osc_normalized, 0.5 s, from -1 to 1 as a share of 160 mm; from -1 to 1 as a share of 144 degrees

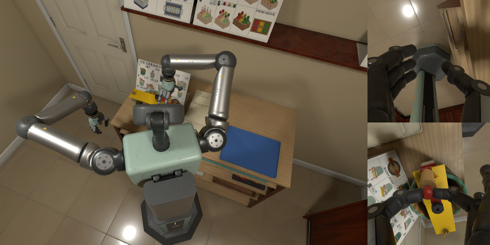R 503 -117 323, -3 2 -100, -71 70 4, 10, tips 0 -16 128, 23 80 144, 0 11 130, -23 80 144. L 466 342 170, 0 -1 -100, 48 -88 1, 38, tips 0 29 145, 23 -27 146, 0 -27 146, -23 -27 146. Base. Camera -310 22 1327, 51 -15 -85, -24 -97 3

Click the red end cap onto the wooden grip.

[0.000, 0.001, -0.020, 0.000, 0.000, 0.000, 1.00, 0.000, 0.000, 0.000, 0.000, 0.000, 0.000, 0.000, 0.000, 0.000, 0.000, -0.007, 0.004, 0.000, 0.000, 0.000, 0.000, 0.000, 0.000, 0.39, 0.000, 0.000, 0.000, 0.000, 0.000, 0.000, 0.000, 0.000, 0.000, 0.000, 0.000, 0.000, 0.000, 0.000, 0.000]
